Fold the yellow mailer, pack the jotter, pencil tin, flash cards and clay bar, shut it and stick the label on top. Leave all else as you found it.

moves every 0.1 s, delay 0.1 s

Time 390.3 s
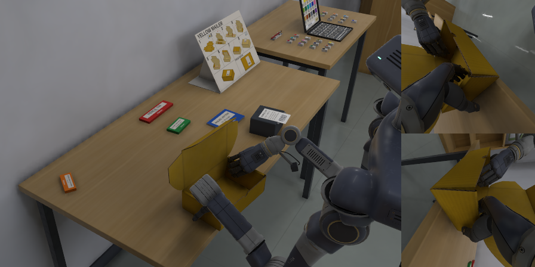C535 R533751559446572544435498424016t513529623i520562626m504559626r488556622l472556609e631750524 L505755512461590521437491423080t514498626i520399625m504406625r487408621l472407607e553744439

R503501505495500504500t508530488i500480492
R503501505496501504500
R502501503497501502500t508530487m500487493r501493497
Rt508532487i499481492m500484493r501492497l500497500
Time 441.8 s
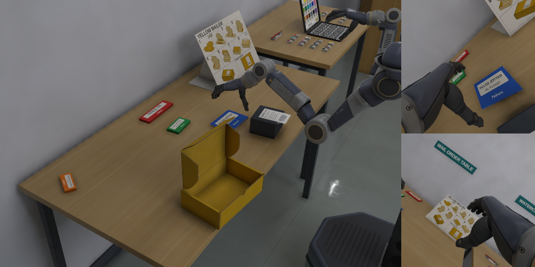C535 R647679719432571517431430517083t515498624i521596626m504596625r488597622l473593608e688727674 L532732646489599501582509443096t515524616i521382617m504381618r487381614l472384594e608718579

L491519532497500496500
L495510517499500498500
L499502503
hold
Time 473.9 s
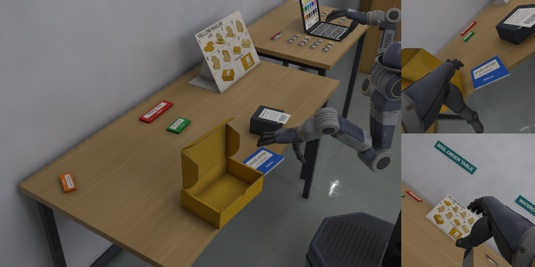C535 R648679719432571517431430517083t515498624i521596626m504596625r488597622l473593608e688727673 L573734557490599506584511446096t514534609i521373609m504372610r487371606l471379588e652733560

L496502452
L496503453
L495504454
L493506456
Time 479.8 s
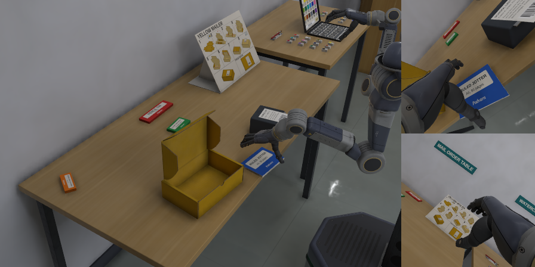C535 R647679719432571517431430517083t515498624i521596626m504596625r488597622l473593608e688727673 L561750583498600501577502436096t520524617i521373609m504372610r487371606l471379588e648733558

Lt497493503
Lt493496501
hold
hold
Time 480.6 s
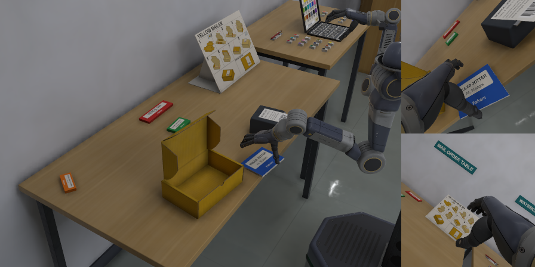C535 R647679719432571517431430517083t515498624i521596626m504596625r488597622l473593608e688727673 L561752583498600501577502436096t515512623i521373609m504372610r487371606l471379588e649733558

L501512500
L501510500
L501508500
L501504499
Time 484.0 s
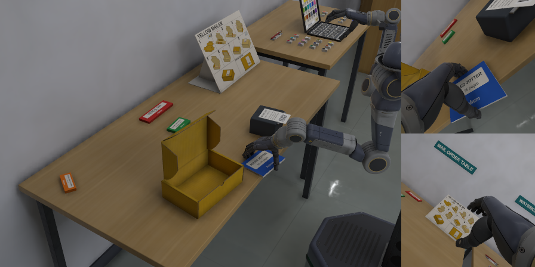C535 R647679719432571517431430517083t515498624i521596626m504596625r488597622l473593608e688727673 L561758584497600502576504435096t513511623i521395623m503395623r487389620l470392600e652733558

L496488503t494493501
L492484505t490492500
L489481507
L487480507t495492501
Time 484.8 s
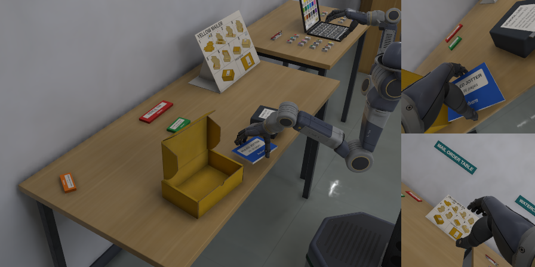C535 R647679719432571517431430517083t515498624i521596626m504596625r488597622l473593608e688727673 L552744588498600502576503435096t506512621i521396623m503395623r487389620l470392600e637732559

L489478499
L492480497
L496487497
hold
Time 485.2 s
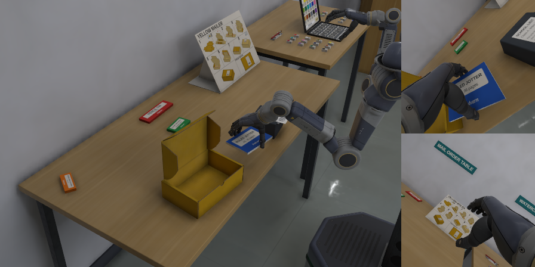C535 R647679719432571517431430517083t515498624i521596626m504596625r488597622l473593608e688727673 L547735588498600502576503435096t508512622i521396623m503395623r487389620l470392600e627730560

hold
hold
hold
L504499487500497500500
L506499474500495501500
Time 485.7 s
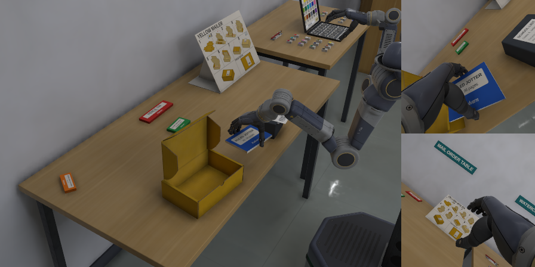C535 R647679719432571517431430517083t515498624i521596626m504596625r488597622l473593608e688727673 L546734588498600502576503435096t508512622i521396623m503395623r487389620l470392600e626730560

L504499467501496501500
L499499466501498500500
L493500467
L489500468
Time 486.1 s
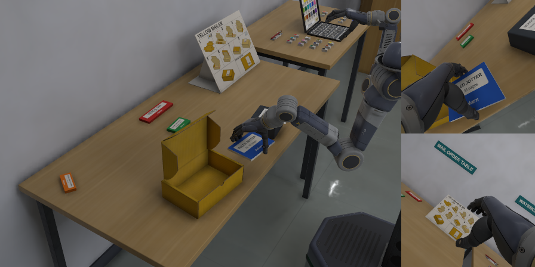C535 R648679719432571517431430517083t515498624i521596626m504596625r488597622l473593608e688727673 L548734575497600503579504439096t508512622i521396623m503395623r487389620l470392600e628730558

L484499469
L480499470
L478499471
L477500472e481490488
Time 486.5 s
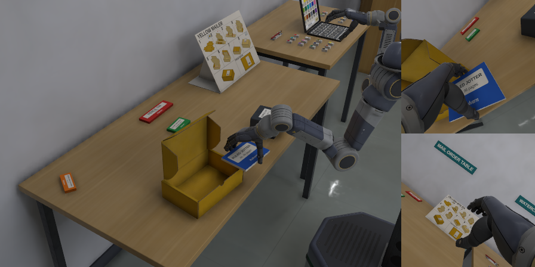C535 R647679719432571517431430517083t515498624i521596626m504596625r488597622l473593608e688727673 L541734561497600503579504439096t508512622i521396623m503395623r487389620l470392600e621728555

L476500473
L475499475
L473499480
L471499484
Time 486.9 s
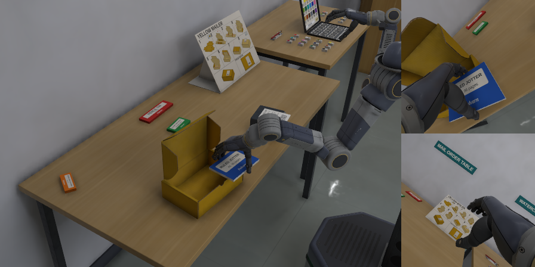C535 R647679719432571517431430517083t515498624i521596626m504596625r488597622l473593608e688726673 L530734549497600503579504439096t508512622i521396623m503395623r487389620l470392600e612723549

L471499486499499501500
L471499488
L473500498
L476502507
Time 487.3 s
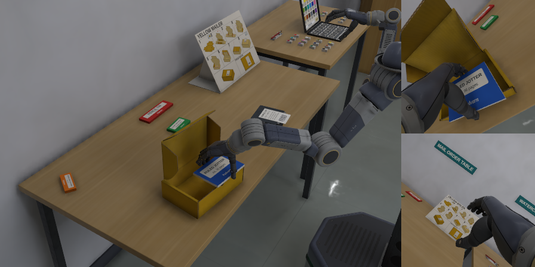C535 R647679719432571517431430517083t515498624i521596626m504596625r488597622l473593608e688726673 L516735542497600502580504440096t508512622i521396623m503395623r487389620l470392600e602715546

L480506511
L484510510499500500500
L491517506
L496523503499500500500
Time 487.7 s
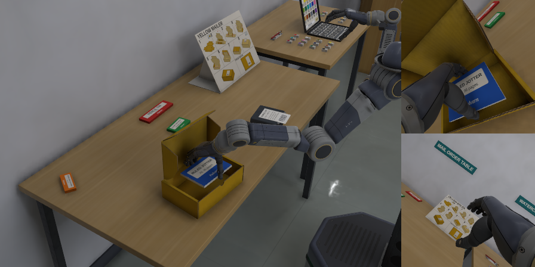C535 R647679719432571517431430517083t515498624i521596626m504596625r488597622l473593608e688726673 L506738546498600502580503440096t508512622i521396623m503395623r487389620l470392600e597710546

L500526501
L501525500500500500500
L501523500
L501519500
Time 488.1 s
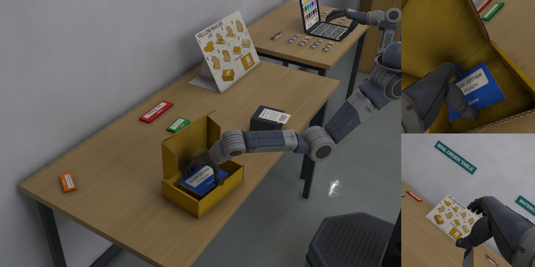C535 R647679719432571517431430517083t515498624i521596626m504596625r488597622l473593608e688726673 L505749546498600501580502440096t508512622i521396623m503395623r487389620l470392600e598712547

L502514500499500500500
L502510500
hold
L501500500
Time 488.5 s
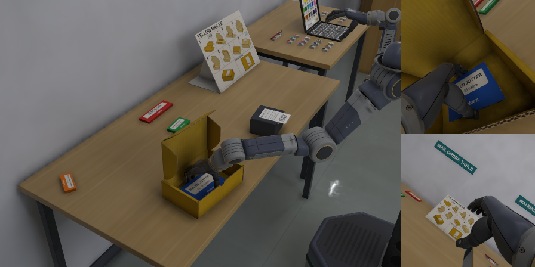C535 R647679719432571517431430517083t515498624i521596626m504596625r488597622l473593608e688726673 L505757546499600500580501440096t508512622i521396623m503395623r487389620l470392600e599712547

hold
hold
Lt499494501i500504501m500505500
L501499500t500498500i500501500m500502500
Lt500501500i500499500m500499500r500499500l500499499
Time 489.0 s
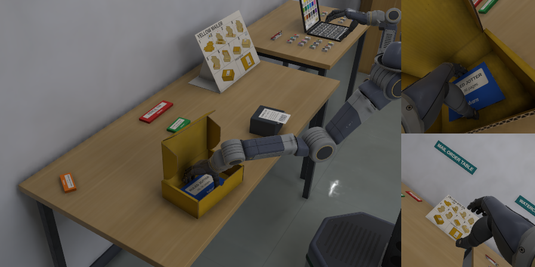C535 R647679719432571517431430517083t515498624i521596626m504596625r488597622l473593608e688726673 L505757546499600500580501440096t508511622i521396623m503395623r487389620l470392600e599713547

Lt500503500i500498500m500498500r500497499l500498498
Lt500503499i500497500m500497500r500496497l500496497
Lt500503499i500496500m500496500r500495497l499494495
Lt503504498i500493497m501494498r500493495l501494495
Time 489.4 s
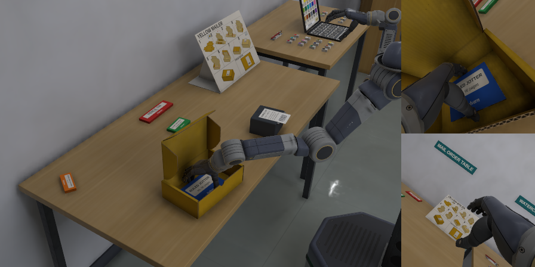C535 R647679719432571517431430517083t515498624i521596626m504596625r488597622l473593608e688726673 L505757546499600500580501440096t508516621i521392623m503392623r487386618l471391599e599712547

Lt505502499i500497498m501497499r501497497l501496497
Lt505501500i500500499m501500500r501501500l501499499
Lt504499501i500502501r501503502l500502501
L501498500r500504503l500504503
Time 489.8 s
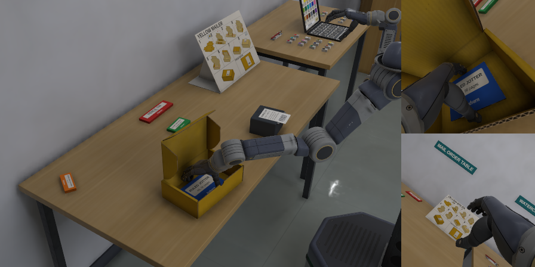C535 R647679719432571517431430517083t515498624i521596626m504596625r488597622l473593608e688726673 L505757546499600500580501440096t513518620i521389621m504389623r488383616l472389598e599712547

L503491498499503502500r500505503
L504481496497505505500r500505503
L503470497
L502462499
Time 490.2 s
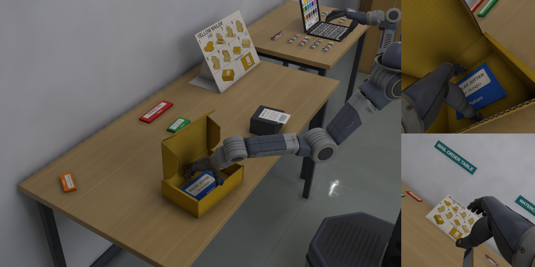C535 R647679719432571517431430517083t515498624i521596626m504596625r488597622l473593608e688726673 L506752545494600498577503436096t515516621i521390622m504389623r488388619l472392600e599713547

L501458499500501500500
L503460497
L511467489
L520476480
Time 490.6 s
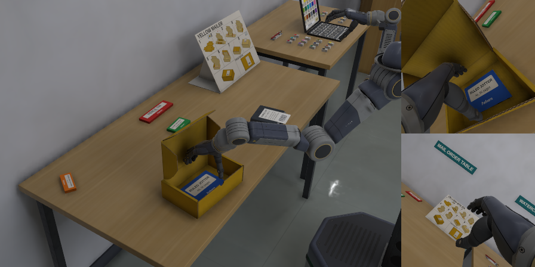C535 R647679719432571517431430517083t515498624i521596626m504596625r488597622l473593608e688726673 L507734544494600498576503435096t515516621i521390622m504389623r488389620l472392600e597710546

L528485473
L533490472
L533490477501499500500
L529485485502498501500
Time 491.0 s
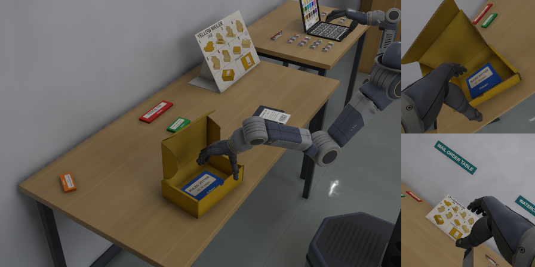C535 R647679719432571517431430517083t515498624i521596626m504596625r488597622l473593608e688726673 L521727532493600498577504436096t515516621i521390622m504389623r488389620l472392600e602714541

L523475502503497503500
L518466519504495504500
L515461526505494505500
L515460527506494506500
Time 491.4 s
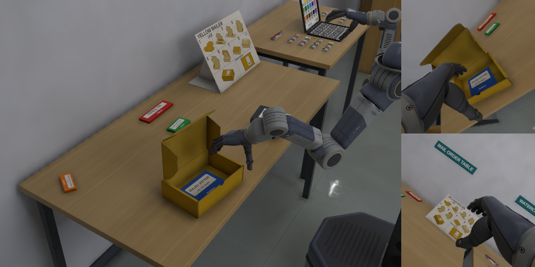C535 R647679719432571517431430517083t515498624i521596626m504596625r488597622l473593608e688726673 L528716536488599502580511441096t515516621i521390622m504390623r488389620l472392600e604716543

L515461527506494506500
L514462527505494505500
L512462528505494504500
L511462530504493504500
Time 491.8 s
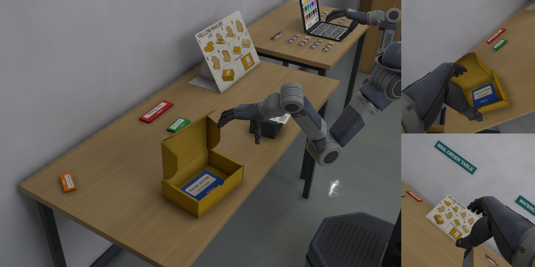C535 R647679719432571517431430517083t515498624i521596626m504596625r488597622l473593608e688726673 L534698549479597509584523450096t515516621i521390622m504390623r488389620l472392600e604717548

L512463531503493505500
L511466528503494505500
L507478517
L503493505501499501500
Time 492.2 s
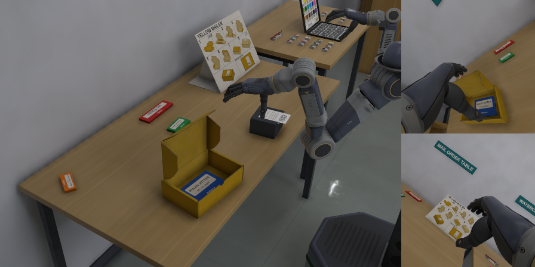C535 R647679719432571517431430517083t515498624i521596626m504596625r488597622l473593608e688726673 L538683561471595510586531460096t515516621i521390622m504390623r488389620l472392600e599714553

hold
hold
hold
L501499500
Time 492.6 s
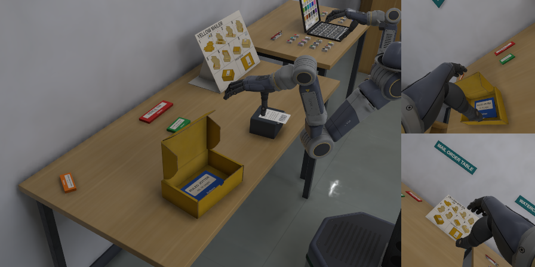C535 R647679719432571517431430517083t515498624i521596626m504596625r488597622l473593608e688726673 L538683562470595511586531460096t515516621i521390622m504390623r488389620l472392600e598713553

Li500501500
Lt500499501i500501501m500501501
Lt500498501i500502501m500502501r500502501l500501500
Lt500496502i500504502m500503502r500503501l500502501
Lm500503502r500504502l500502502
hold
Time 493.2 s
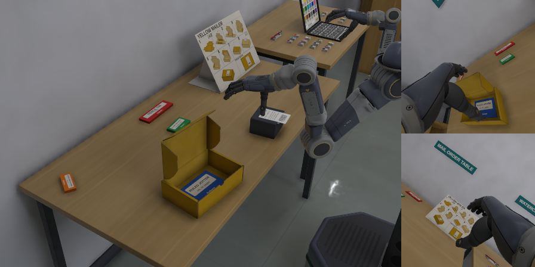C535 R647679719432571517431430517083t515498624i521596626m504596625r488597622l473593608e688726673 L538683562470595511586531460096t515514622i521392623m504391624r488391620l472393600e598713553

Ll500502502
hold
hold
hold
B502501499
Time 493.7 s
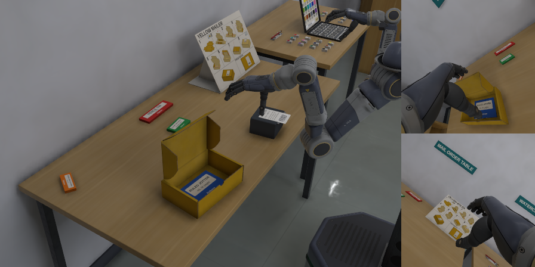C535 R647679719432571517431430517083t515498624i521596626m504596625r488597622l473593608e688726673 L538683562470595511586531460096t515512623i521394624m504393625r488393622l472396602e598713553

B509502495
B520502488
B530503482
B538504478
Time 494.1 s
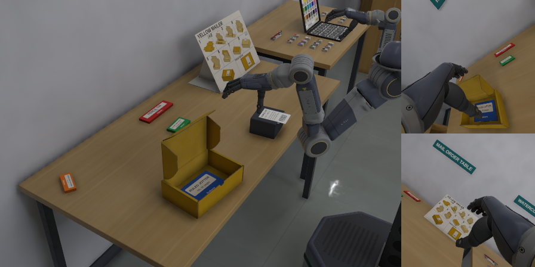C535 R647678721432571518432429518083t515498624i521596626m504596625r488597622l473593608e686726675 L534682565470595512585532459096t515512623i521394624m504393625r488393622l472396602e594713557

B545505474
B550506471
B553506469
B554506468
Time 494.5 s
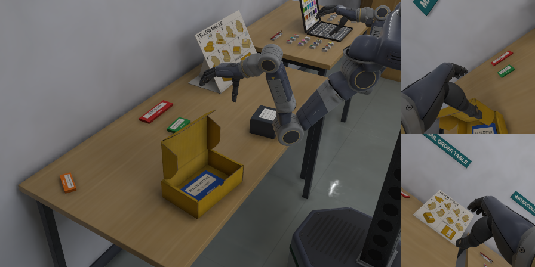C535 R637679736434571524433430525083t515498624i521596626m504596625r488597622l473593608e672726687 L512683591472595514581531451096t515512623i521394624m504393625r488393622l472396602e568713579

B554505468
L502498500500500500500 B552505469
B548505472
B541505476
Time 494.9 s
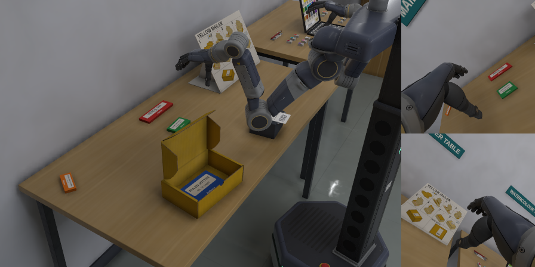C535 R631679750436571530436430530083t515498624i521596626m504596625r488597622l473593608e663726697 L493683617473595516577531444096t515512623i521394624m504393625r488393622l472396602e551713596

B533504480
B524503485
B515502491
L503499498
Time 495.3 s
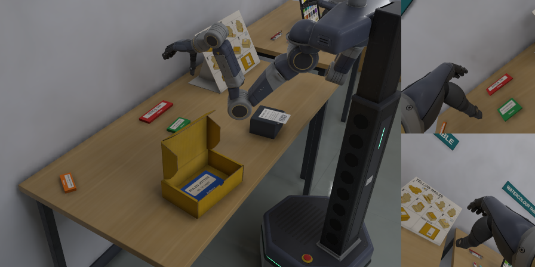C535 R627679760438571534438430534083t515498624i521596626m504596625r488597622l473593608e656726705 L481683636475595518573531439096t515512623i521394624m504393625r488393622l472396602e538713612

L502499498
hold
hold
hold
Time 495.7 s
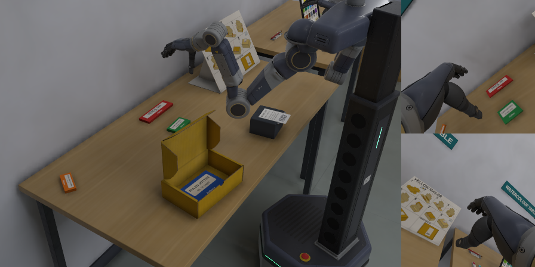C535 R628679760438571534438429535083t515498624i521596626m504596625r488597622l473593608e655726706 L481682637474595518573531439096t515512623i521394624m504393625r488393622l472396602e537713613

hold
hold
hold
hold
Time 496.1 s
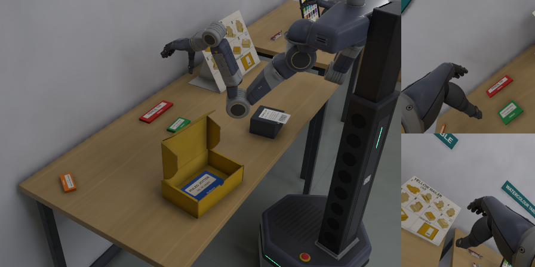C535 R627679761439571534438430535083t515498624i521596626m504596625r488597622l473593608e655726706 L480683638475595518573531439096t515512623i521394624m504393625r488393622l472396602e537713614

hold
hold
L492516509499498497500t500493501i500507501m500505500r500505500l500503502
L483533517499495494500
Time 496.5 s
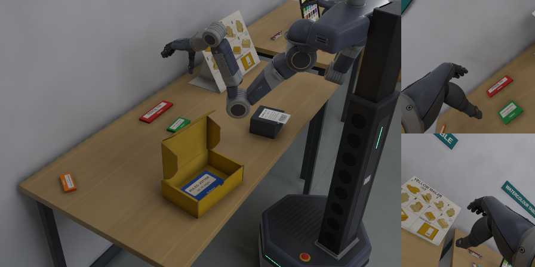C535 R627679761438571534438430535083t515498624i521596626m504596625r488597622l473593608e655726706 L481683638474595518573531439096t515512623i521394624m504393625r488393622l472396602e537713614

L480539520499494494500t500494501m500505500
L480538520498494494500t500497501m500500499r500503500l500503502
L481538520498495494500t500499500m500503500
L481537520499496495500
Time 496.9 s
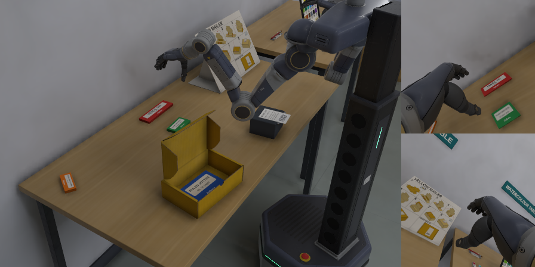C535 R627679761439571534438430535083t515498624i521596626m504596625r488597622l473593608e655726706 L472699646483597514580522445090t515505624i521401625m504399625r488399622l472399604e543718616

L482535521499497495500
L483534522498498496500t500501500
L483533522498499496500
L483532522499499496500
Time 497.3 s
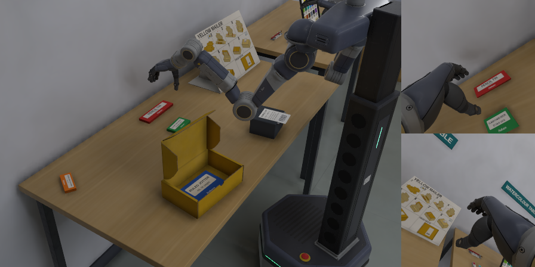C535 R627679761439571534438430535083t515498624i521596626m504596625r488597622l473593608e655726706 L464715655491599511584514448088t515505624i521401625m504401625r488400622l472401605e545719618

L483532523499499496500
L483532523498499496500
L483532522498499496500
L484529521499499496500
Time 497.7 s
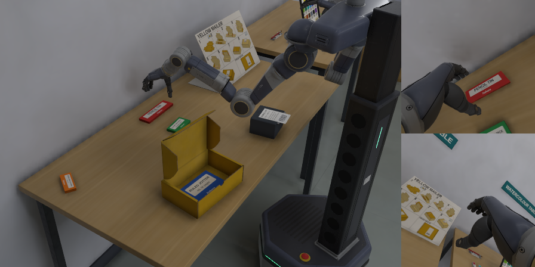C535 R627679761438571534438430535083t515498624i521596626m504596625r488597622l473593608e655726706 L456730665498600508586506449089t515505624i521401625m504401625r488400622l472401605e543716622

L490517513
L497504504500500500500
hold
hold
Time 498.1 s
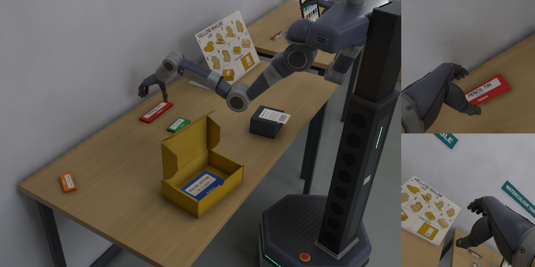C535 R627679761439571534438430535083t515498624i521596626m504596625r488597622l473593608e655726706 L451739671502600507586502449089t515505624i521401625m504401625r488400622l472401605e540713624

hold
hold
L501515500
L501531501
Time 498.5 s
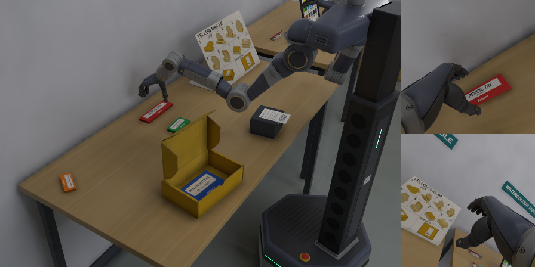C535 R627679761439571534438430535083t515498624i521596626m504596625r488597622l473593608e655726706 L451739671502600507586502449089t515505624i521401625m504401625r488400622l472401605e540713624

L501534500
L501529500
L501524499500499500500
L501517500
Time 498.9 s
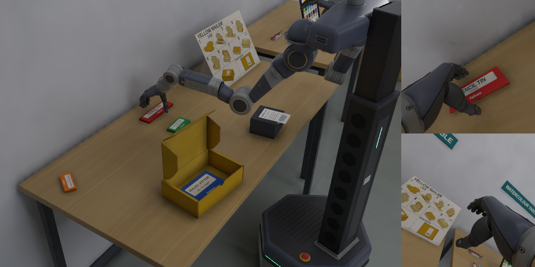C535 R627679761439571534438430535083t515498624i521596626m504596625r488597622l473593608e655726706 L452754672502600507586501449089t515505624i521401625m504401625r488400622l472401605e542716624

L501508500
L501502499
hold
hold
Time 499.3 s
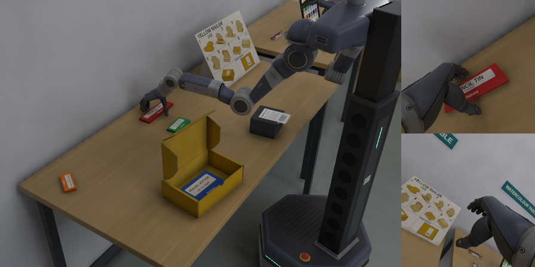C535 R627679761438571534438430535083t515498624i521596626m504596625r488597622l473593608e655726706 L452757672502600507587502450089t515505624i521401625m504401625r488400622l472401605e543716623

Lt500496500i500505500m500504500r500503500l500501501
Lt500495500i500506500m500505500r500504500l500502501
Lt500495500i500506500m500505500r500504500l501503502
Lt500495500i500506500m500505500r500504500l500505502
Lt500495500i500506500m500505500r500504500
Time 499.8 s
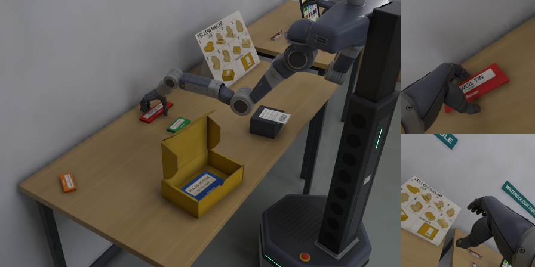C535 R627679761438571534438430535083t515498624i521596626m504596625r488597622l473593608e655726706 L452757671502600507587502450078t515500624i521408625m504405625r488405622l472404607e543716623

Lt500495500i500506500m500505500r500504500
Lt500495500i500506500m500505500r500504500l500509502
Lt500495500i500506500m500505500r500504500l500509501
Lt500495500i500506500m500505500r499504500l500508501
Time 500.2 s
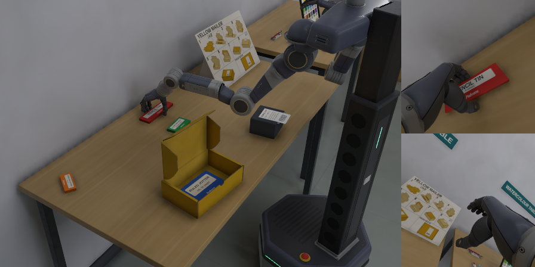C535 R627679761438571534438430535083t515498624i521596626m504596625r488597622l473593608e655726706 L452757671502600507587502450067t515495624i521416625m504410625r488410622l472412609e543716623

Lt500495500i500505500m500505500r499504500l500505500
Lt500495500i500505500m500505500r500505500l500506500
Lt500495500i500505500m500505500r500505500
Lt500495500i500505500m500505500r500505500l500505500
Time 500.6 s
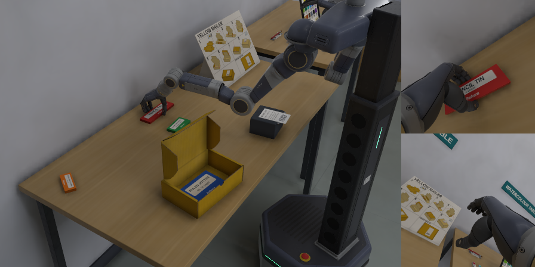C535 R627679761438571534438430535083t515498624i521596626m504596625r488597622l473593608e655726706 L452757671502600507587501450057t515491624i521422625m504416625r487415622l472421609e543716623

Lt500499500i500499500m500505500r500505500l500505500
Li500499500m500505500r500505500l500505500
Lm500505500r500505500l500505500
Lm500505500r500505500l500505500
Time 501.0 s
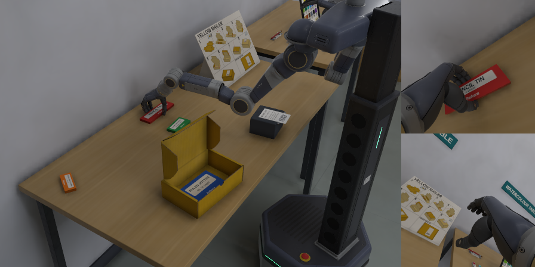C535 R627679761438571534438430535083t515498624i521596626m504596625r488597622l473593608e655726706 L452757671502600507587502450054t515491624i521421625m504421625r487421622l472427609e543716623

Lt500495500i500502500m499500500r500501500l500497500
Lt500487500i500505500m500501500r500501500
Lt501480498i500508499m500502499r500502499
Lt501480498i500508499
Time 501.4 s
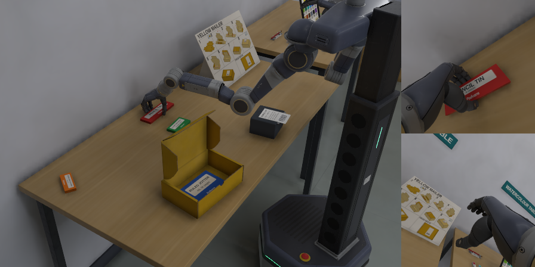C535 R627679761438571534438430535083t515498624i521596626m504596625r488597622l473593608e655726706 L452757671502600507587502450052t515490625i521422626m504422625r487422622l472425609e543716623

Lt500480497i499510498m500506499l500501500
Li499511498
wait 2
L500491500
L501480500
